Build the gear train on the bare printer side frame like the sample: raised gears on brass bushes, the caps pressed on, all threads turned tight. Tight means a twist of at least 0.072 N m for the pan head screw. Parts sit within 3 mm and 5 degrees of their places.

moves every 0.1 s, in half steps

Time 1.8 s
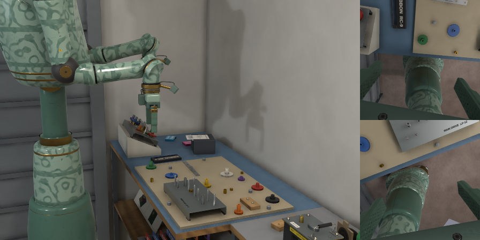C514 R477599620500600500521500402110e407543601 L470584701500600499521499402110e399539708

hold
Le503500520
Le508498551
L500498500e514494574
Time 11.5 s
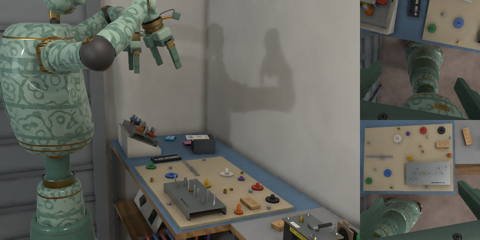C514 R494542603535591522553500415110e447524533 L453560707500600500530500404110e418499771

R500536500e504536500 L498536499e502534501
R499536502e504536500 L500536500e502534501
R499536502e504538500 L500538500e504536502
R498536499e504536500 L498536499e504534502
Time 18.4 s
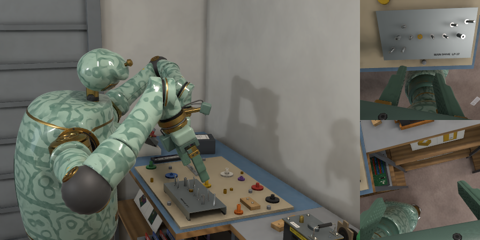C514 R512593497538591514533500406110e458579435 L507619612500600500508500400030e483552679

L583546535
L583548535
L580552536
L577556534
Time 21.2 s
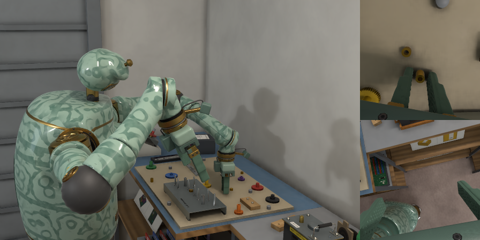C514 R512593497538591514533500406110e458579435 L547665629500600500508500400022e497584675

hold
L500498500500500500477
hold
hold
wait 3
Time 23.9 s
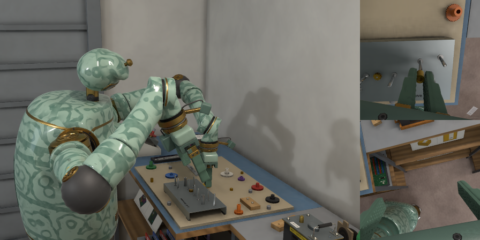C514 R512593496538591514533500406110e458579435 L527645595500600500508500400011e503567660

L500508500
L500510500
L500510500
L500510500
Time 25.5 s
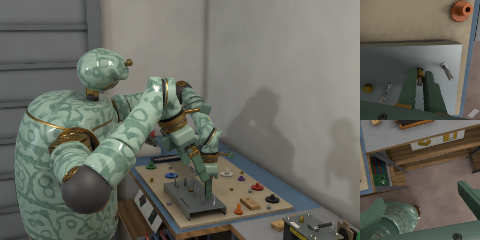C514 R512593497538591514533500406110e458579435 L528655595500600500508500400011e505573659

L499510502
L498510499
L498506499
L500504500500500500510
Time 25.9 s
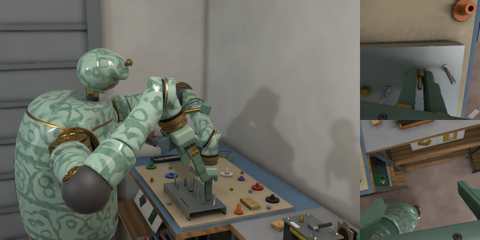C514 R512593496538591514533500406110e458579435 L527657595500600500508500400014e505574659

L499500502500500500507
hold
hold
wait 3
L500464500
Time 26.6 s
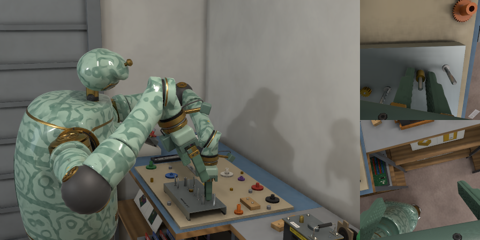C514 R512593497538591514533500406110e458579435 L527657595500600500508500400018e505574659

L502432505
L520438532
L538466562500500500504
L550486579
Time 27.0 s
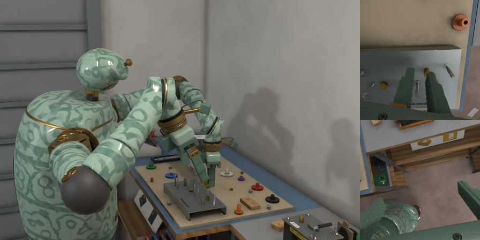C514 R512593496538591514533500406110e458579435 L532646602500600500508500400022e501569664

L552494583
L551502582
L550508579
L550520579
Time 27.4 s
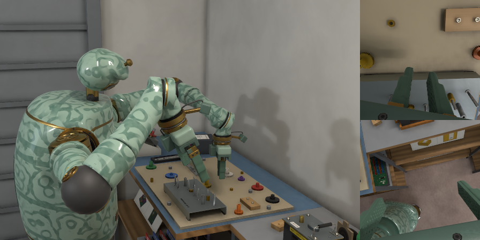C514 R512593496538591514533500406110e458579435 L543646619500600500508500400022e497572673

L547530575
L539540565
L531542549
L521540533
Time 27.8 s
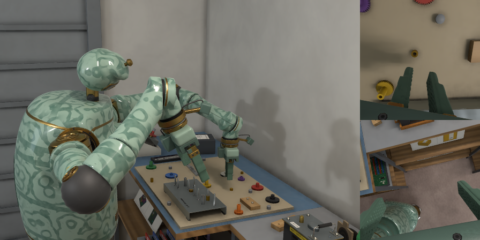C514 R512593497538591514533500406110e458579435 L551654633500600500508500400022e496579676

L511532519
L505518507
hold
hold
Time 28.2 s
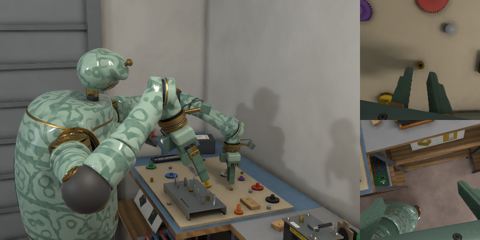C514 R512593497538591514533500406110e458579435 L553658636500600500508500400022e496582676

hold
L502516501
L506534501
L506538501
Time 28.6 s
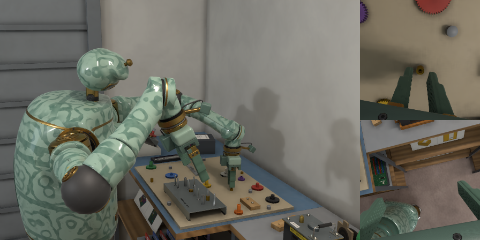C514 R512593497538591514533500406110e458579435 L554663636500600500508500400022e497584675

L502532501
L499518502
hold
hold
L498498499500500500477
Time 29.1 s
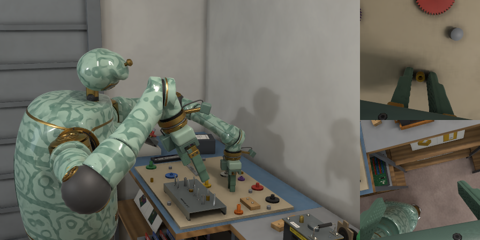C514 R512593497538591514533500406110e458579435 L554667636500600500508500400022e497587675

hold
hold
hold
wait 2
L500486500
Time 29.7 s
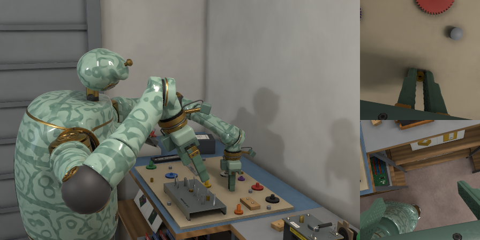C514 R512593497538591514533500406110e458579435 L554666636500600500508500400012e497587675

L498470499
L493456492
L485448486
L472438470
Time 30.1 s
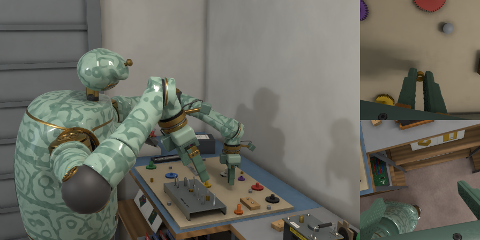C514 R512593497538591514533500406110e458579435 L553658634500600500508500400012e496582676

L459432457e492452503
L448440444e496452496
L439454438e497458492
L436468432
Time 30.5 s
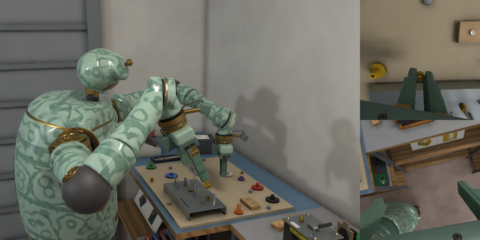C514 R512593496538591514533500406110e458579435 L543646623501600500508500400012e495573676

L433480428
L432490427
L433498428
L440504434
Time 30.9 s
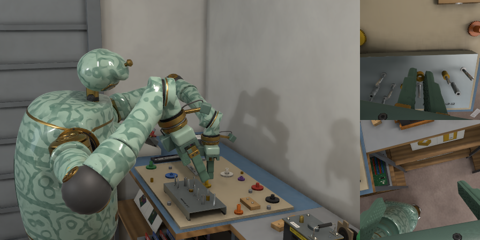C514 R512593497538591514533500406110e458579435 L529643608500600500508500400012e497567670

L446510443
L457512456
L471512469
L485506486
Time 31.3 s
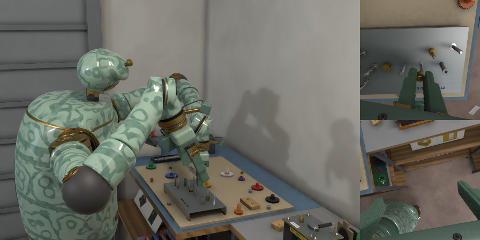C514 R512593496538591514533500406110e458579435 L520645598500600500509500400012e501566664

L496502496
hold
hold
hold
L497504501
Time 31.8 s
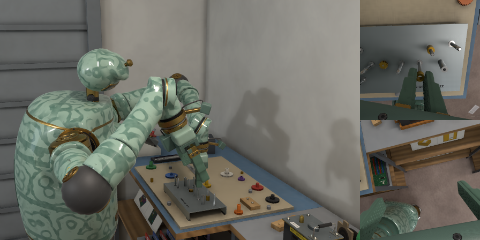C514 R512593496538591514533500406110e458579435 L519646597500600500508500400012e501566663

L497508501
L497510501
L500510500
L500512500
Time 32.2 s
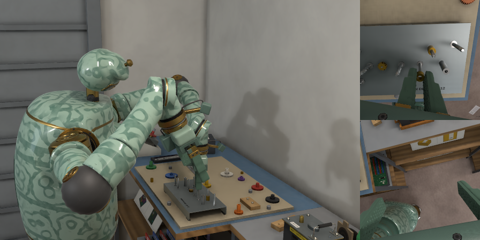C514 R512593496538591514533500406110e458579435 L519648597500600500508500400012e501568663

L500512500
L498510499
L498510499
L500510500
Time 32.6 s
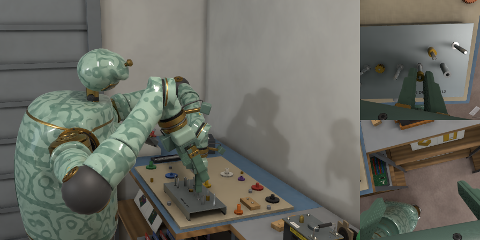C514 R512593497538591514533500406110e458579435 L519651597500600500508500400012e502569663

L499510502
L499510502
L498510499
L498512499
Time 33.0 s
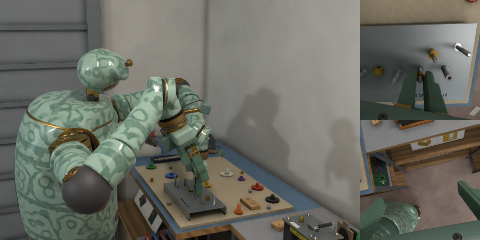C514 R512593497538591514533500406110e458579435 L519653597500600500508500400012e502571663

L500512500
L500510500
L499510502
L497510501
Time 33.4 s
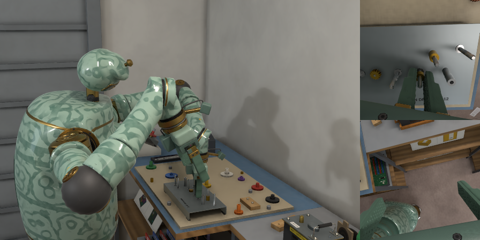C514 R512593497538591514533500406110e458579435 L519656598500600500508500400012e503572663

L498510499
L500510500
L500508500
L500502500500500500510
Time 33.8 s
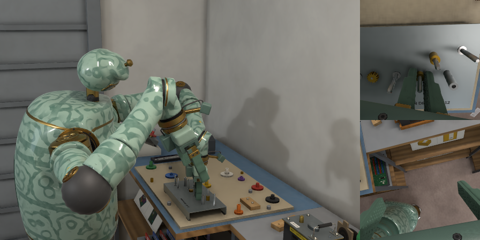C514 R512593497538591514533500406110e458579435 L519658597500600500508500400012e503574662

L500500500500500500507
hold
hold
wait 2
L497460501
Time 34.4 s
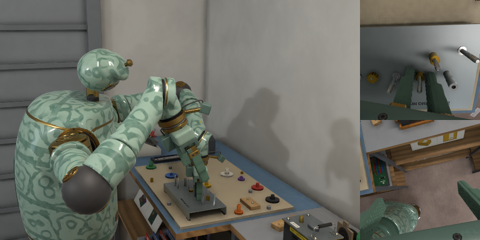C514 R512593497538591514533500406110e458579435 L519658597500600500508500400019e503574662

L501424507
L520430535
L541456566500500500504
L553476585
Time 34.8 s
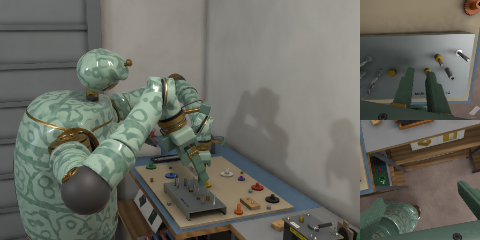C514 R512593496538591514533500406110e458579435 L523645605500600500508500400022e498567669

L554486588
L552490587
L554492588
L556496589
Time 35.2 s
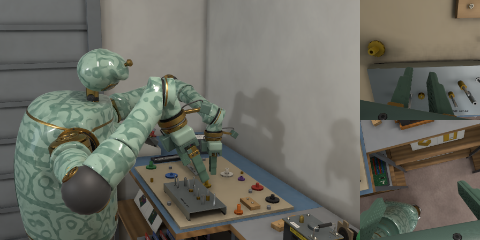C514 R512593496538591514533500406110e458579435 L535643624500600499508499400023e491570679

L554500588
L554502588
L554504588
L555508586
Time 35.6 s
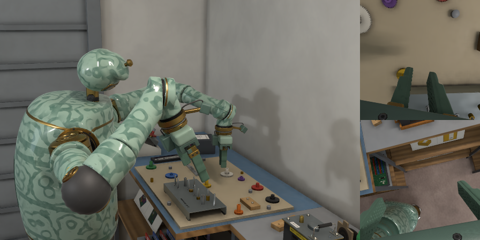C514 R512593497538591514533500406110e458579435 L547643643500600499508499400023e488574684

L555510586
L555514586
L553520585
L553526585
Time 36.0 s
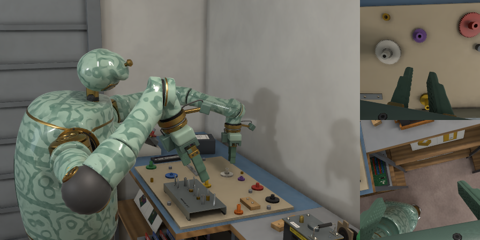C514 R512593497538591514533500406110e458579435 L558646662499600499508499400023e490579683

L551532580
L547538571
L538540557
L527538540
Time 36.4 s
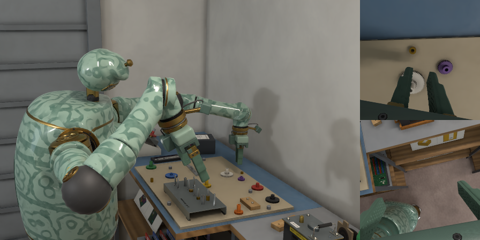C514 R512593497538591514533500406110e458579435 L567653676499600499508499400023e496587677

L517532524
L509518509
hold
hold
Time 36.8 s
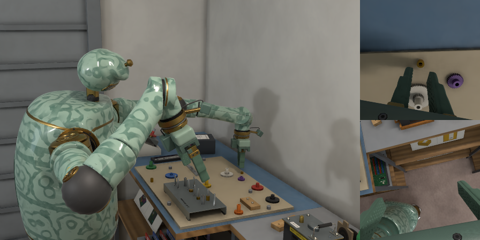C514 R512593497538591514533500406110e458579435 L570659681500600499508499400023e499591673

L500498500
hold
L502502501
L506518501
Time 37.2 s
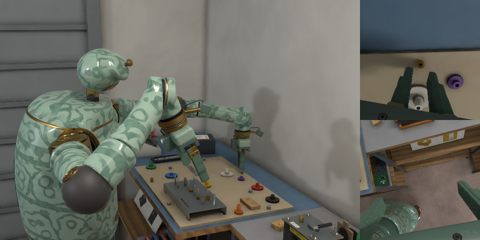C514 R512593497538591514533500406110e458579435 L570659681500600500508500400023e499591673

L511532501
L509536500
L503532499
L499518502
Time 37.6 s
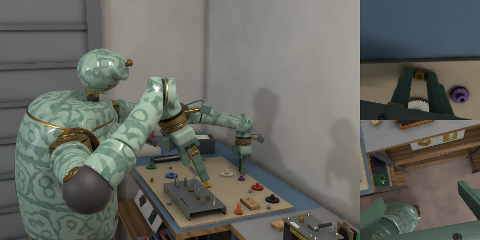C514 R512593497538591514533500406110e458579435 L571666681500600500508500400023e502596667

hold
L500500500
L500500500500500500477
hold
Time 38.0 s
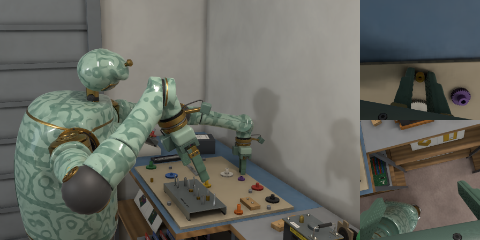C514 R512593497538591514533500406110e458579435 L572667681500600500508500400011e502597666

L498498499
hold
hold
hold
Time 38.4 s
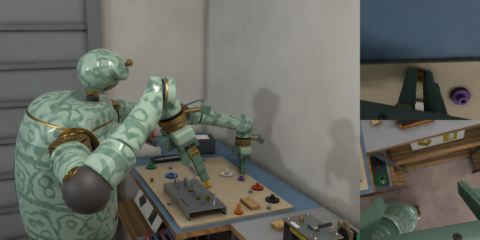C514 R512593497538591514533500406110e458579435 L572667681500600500508500400011e502597667

L500486500
L498470499
L488458494e481460537
L475450483500498500500
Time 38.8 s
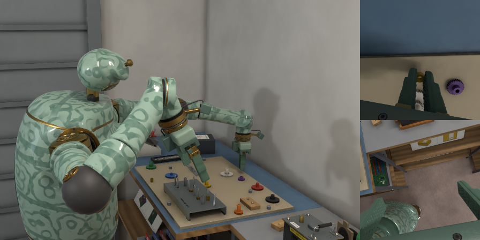C514 R512593497538591514533500406110e458579435 L570660680500600500509500400011e500592671

L455444470
L438442459
L426450451499498502500
L420460446499496502500
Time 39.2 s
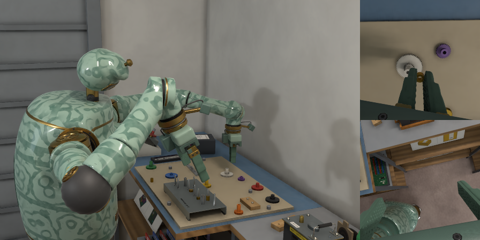C514 R512593497538591514533500406110e458579435 L557649671501600501510501401011e488582685

L418468445
L416474444497498501500
L417480442
L415486441499496502500e467480521
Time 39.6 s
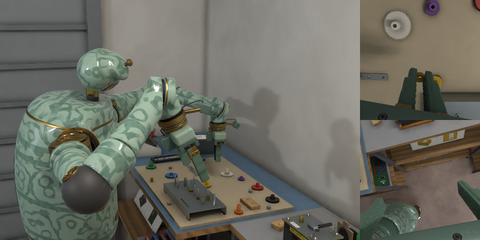C514 R512593497538591514533500406110e458579435 L540644659501600500512500401011e478578694

L414490443e471484517
L414494443
L415498441498498504500
L415500441499496502500
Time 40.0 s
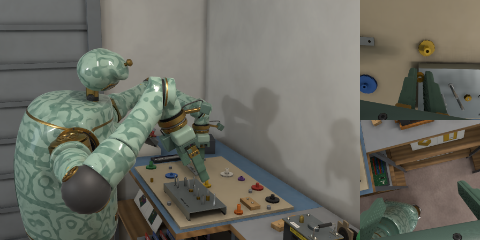C514 R512593497538591514533500406110e458579435 L524643648501600500514500401011e472575697

L414502443
L414504443499498502500
L422508447499498502500
L434510453499498502500
